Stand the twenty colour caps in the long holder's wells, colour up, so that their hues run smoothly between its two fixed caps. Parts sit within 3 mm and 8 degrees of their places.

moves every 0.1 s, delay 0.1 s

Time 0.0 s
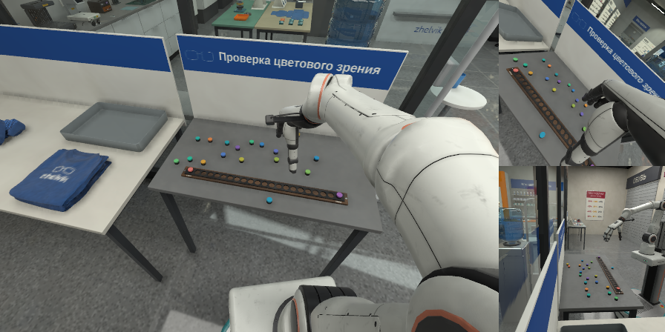C547 R530619379500600500488500599136t521485675i530648677m506649678r482650673l460647646e535532246

hold
B501504497
B503513489
R499500500 B506526479
B510538470
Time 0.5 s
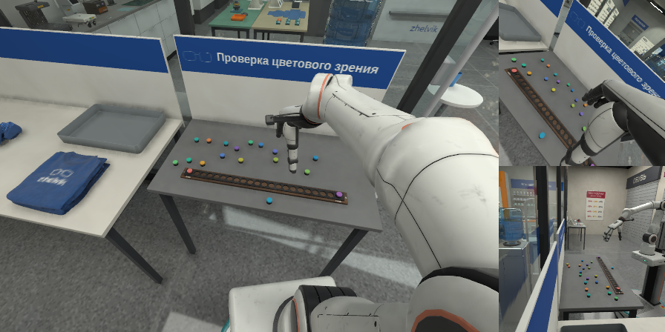C547 R530619379500600500488499599136t521485675i530648677m506649678r482650673l460647646e536532246

B513548462
B515554456
B516559452
B517561450
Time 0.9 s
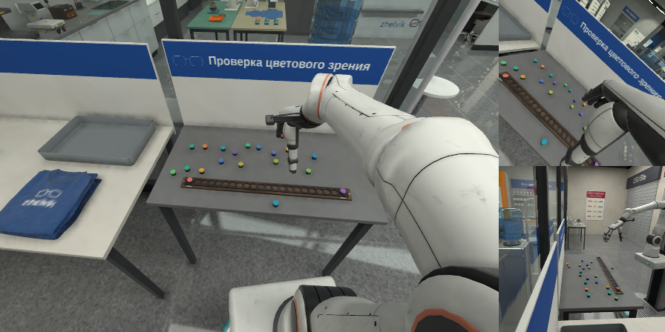C547 R530619379500600500488500599136t521484675i530648677m506649678r482650673l460647646e538532245

B516558453
B515554456
B513546462
B510536470
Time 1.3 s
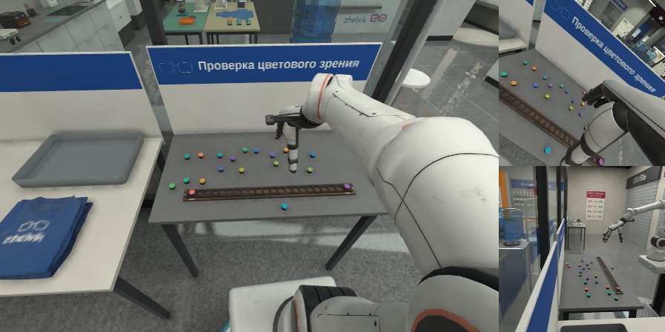C547 R531619379500600500489500599136t521484675i530648677m506649678r482650673l460647646e538532245

B506524480
B503512490
hold
hold
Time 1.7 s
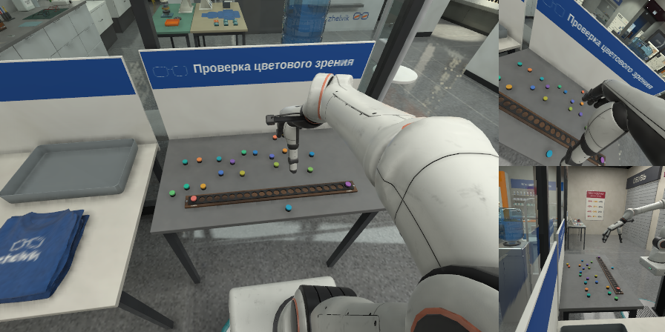C547 R531619379500600500489500599136t521484675i530648677m506649678r482650673l460647646e536532246

hold
hold
hold
R501499500
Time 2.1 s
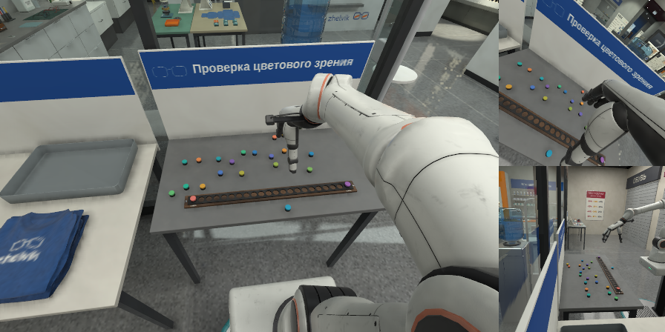C547 R530619379500600500489500599136t521484675i530648677m506649678r482650673l460647646e535532246

Re500504499
hold
Re500509498
Re500511498
Re500513497
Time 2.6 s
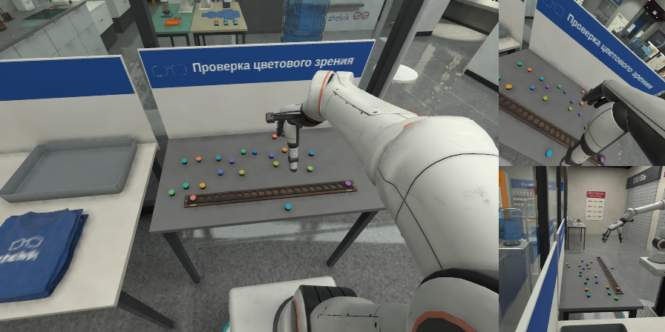C547 R531617379500600500489500599136t521484675i530648677m506649678r482650673l460647646e535532245

Re500513498
Re500515498
Re500516498
Re500518498
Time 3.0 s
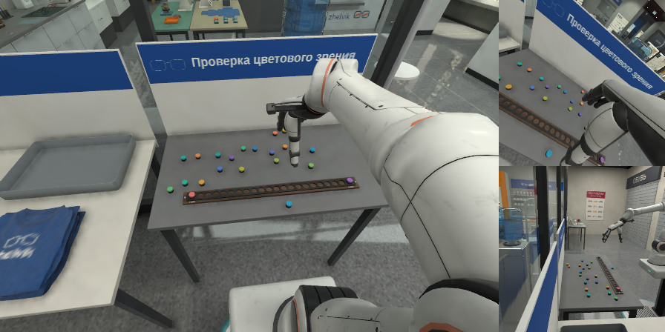C547 R531611379500600501489499599136t521484675i530648677m506649678r482650673l460647646e535532244

Re500519499
Re500521499
R500498500e500521499
Re500521500
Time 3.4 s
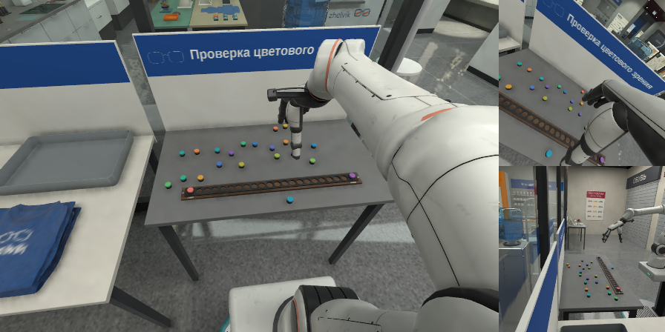C547 R531603379500600501489499599136t521484675i530648677m506649678r482650673l460647646e535532243

Re500520500
Re500520501
Re500520502
R501500500e500520502
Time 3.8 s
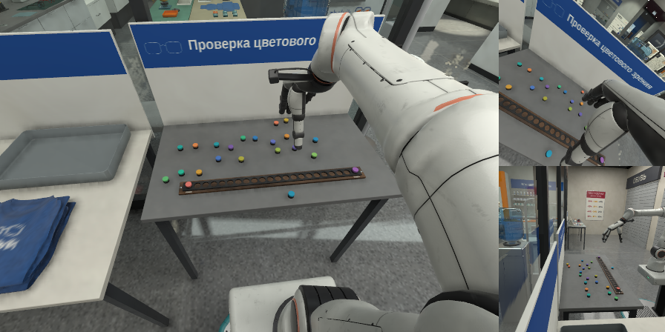C547 R530593379500600501488499599136t521484675i530648677m506649678r482650673l460647646e535532243

Re500520502
Re500520503
Re500520503
Re500520503
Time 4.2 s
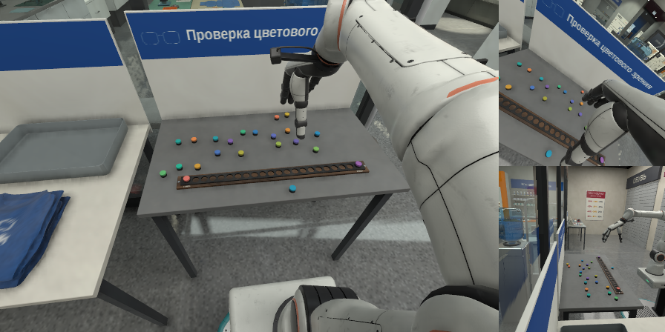C547 R531584379500600501489499599136t521484675i530648677m506649678r482650673l460647646e535532244

Re500520504
Re500520504
R500500500e500520505
Re500520505
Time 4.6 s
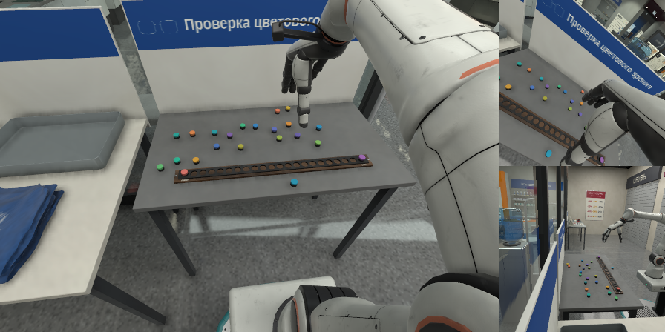C547 R531576379500600500489499599136t521484675i530648677m506649678r482650673l460647646e535532245

Re500520505
Re500516505
Re500512504
Re500510503
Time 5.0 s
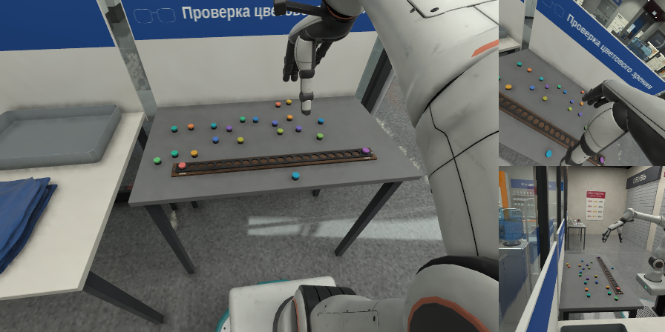C547 R530567379500600501488499599136t521484675i530648677m506649678r482650673l460647646e535532247

R501501500
Re500507502
hold
hold
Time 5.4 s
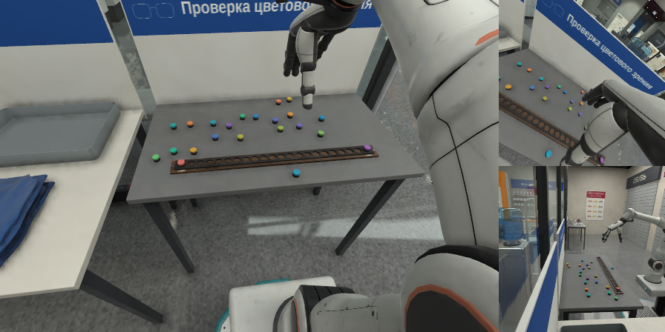C547 R531563379500600500488500599136t521484675i530648677m506649678r482650673l460647646e535531248

hold
hold
hold
hold
B506500500
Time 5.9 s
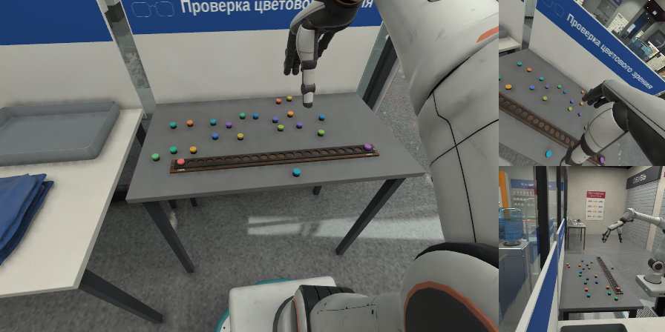C547 R531563379500600500488500599136t521484675i530648677m506649678r482650673l460647646e535531248

B519500500
B532500500
B536500500
B526500500
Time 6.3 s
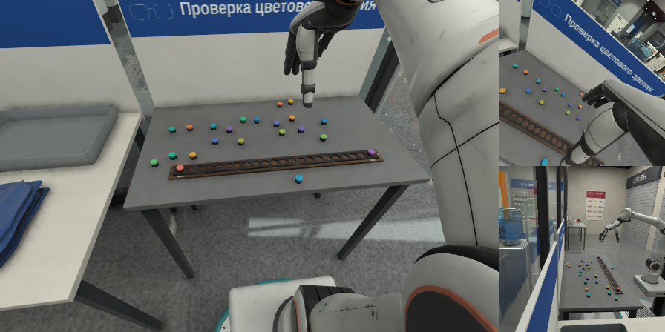C547 R531563379500600501488499599136t521484675i530648677m506649678r482650673l460647646e536531246

hold
hold
hold
hold
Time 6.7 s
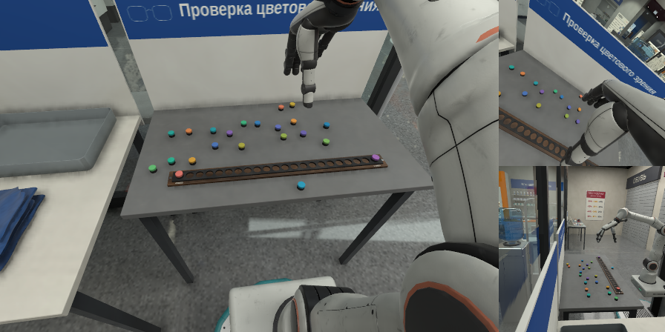C547 R531563379500600500488500599136t521484675i530649677m506649678r482650673l460647646e535531249

hold
hold
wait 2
Ri501500500r500495501
Ri502500500m501500500r500467498l502482507
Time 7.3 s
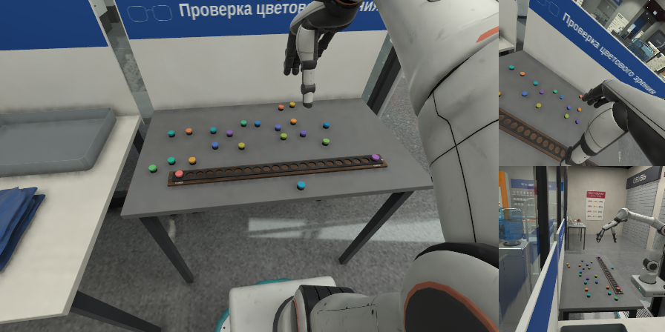C547 R531563379500600500488500599136t521484675i530649677m506649678r482650673l460647646e535531248

Ri503500500m502500500r502419471l506440504
Rm503500500r503418436l510413471
Rr503451428l508434436
Rr501488454l503472441
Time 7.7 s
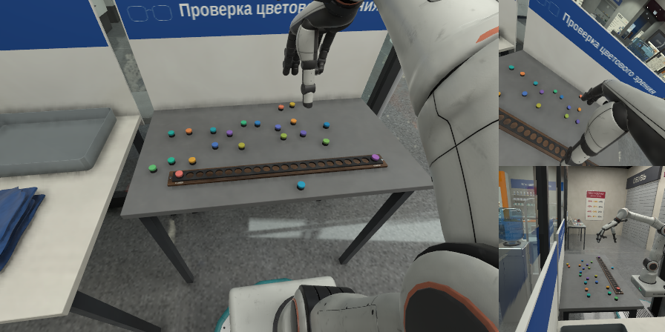C547 R531563379500600500489500599136t521484675i533648677m508649678r484560625l468566634e535531248

Ri501500500r501500484l500499469
Rr500501496l501500494
Rt500504501i500493501m500496500r500500498l501501496
R501502502500501500500t500509501i500488501m500490500
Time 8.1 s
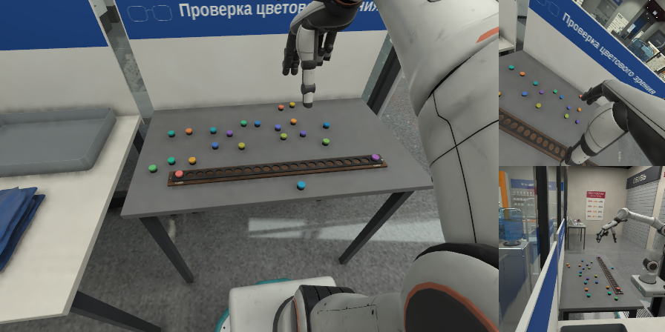C547 R531563379500600500488500599136t521484675i534648677m509649678r486557595l470554588e535531248

R501505504500502500500t500511501i500486500m500488500r500500499
R500508507500503500500t500513500i500489500m500488500
R501511510500504500500t500512500i500488500m500488500
R502514513500505500500t500512500i500487500m500488500
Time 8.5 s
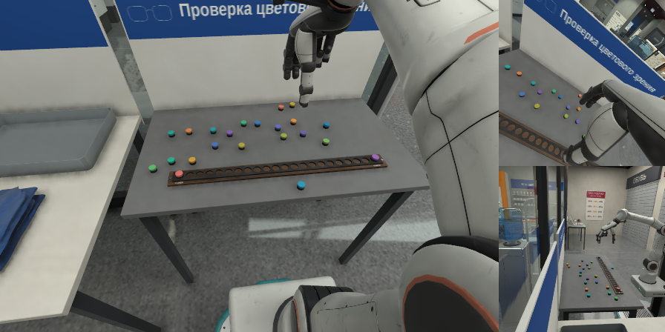C547 R531566381500600500492500600112t522499677i533631678m509634678r486557594l470555585e535531249

R502516516501506500500t500513500i500488500m500488500
R501517520501507500500t500512500i500488500m500488500
R501519522501508500500t500511500i500488500m500488500
R502519524501509499500t500510500i500488500m500488500
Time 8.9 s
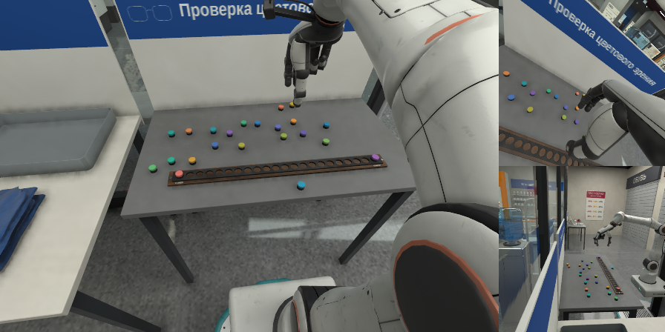C547 R531573389500600500502500600080t522515677i533614678m509618678r486557594l470555585e536531254

R503520526501510499500t500510500i500488500m500488500
R503520529501510500500t500510500i500488500m500488500
R503521531502510500500t500509500i500490500m500488500
R503521532502511499500t500510500i500495500m500489500
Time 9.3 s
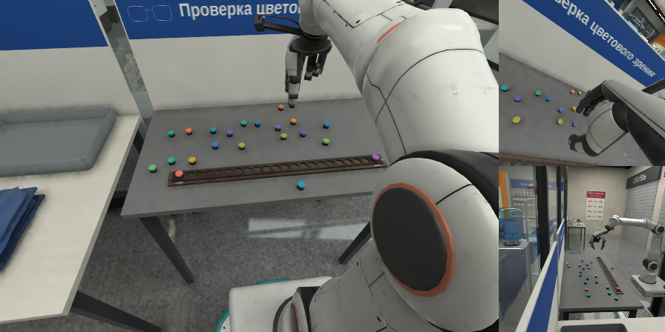C547 R532582401500600500516500599052t522527677i533598678m509603678r486557594l470555585e536530263

R502521533502511499500t500510500i500497500m500495500
R502520534502511500500t500501500i500498500
R503520533502511500500t500509498i499494499m500494498r500500498l500500498
R503521534501511499500t500502500i501500500m500499500r500501500l501500500
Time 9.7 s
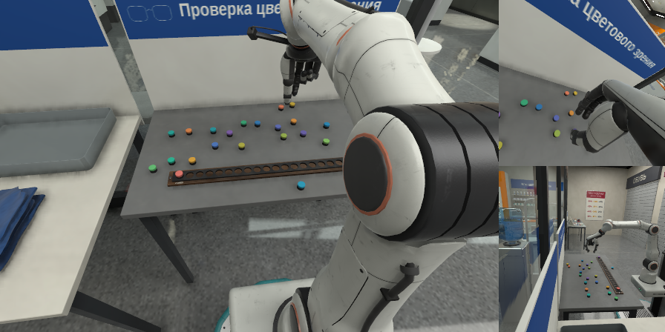C547 R533591416501600501533499595038t522535677i533593678m509595678r486557594l470555585e535531277

R503520534501511499500t500508499i500497499m500497499r500500499l500500499
R503519534502511499500t500499501i501503500m500503501r500500501l500500501
R503519533502511499500
R503518532502511499500i500503501m500502501
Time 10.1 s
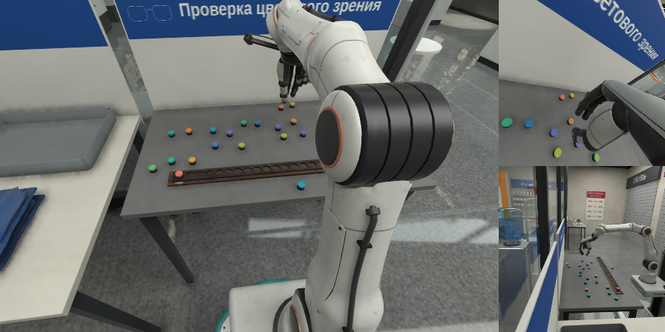C547 R534600431502600502548498588031t522541676i534592677m509593677r486557593l469555584e533536293

R503518531502510500500
R502516529502509500500
R502517528501509499500
R502517527501509499500
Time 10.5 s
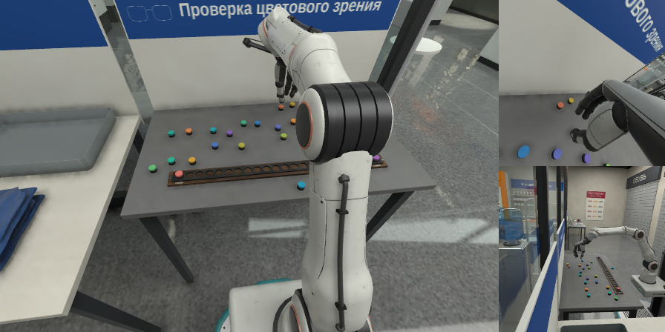C547 R535608445502600502561497580034t522539677i534594678m509595678r486557594l469555585e531543309

R502516525501509499500
R502514522501508500500
R501515521501507500500
R501515518501506499500
